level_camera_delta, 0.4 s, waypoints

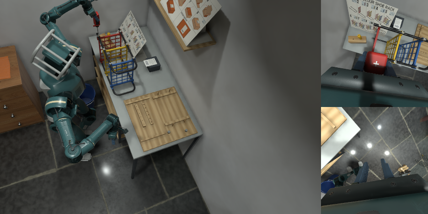R -95 1544 608, 5 96 -26, -10 -26 -96, 36. L -309 1325 1515, 38 90 22, 46 2 -89, 42. Base. Camera 1854, 12 86 50, 99 -14 0

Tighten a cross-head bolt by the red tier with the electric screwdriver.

R500499500 L500506499497500502490 B500500500
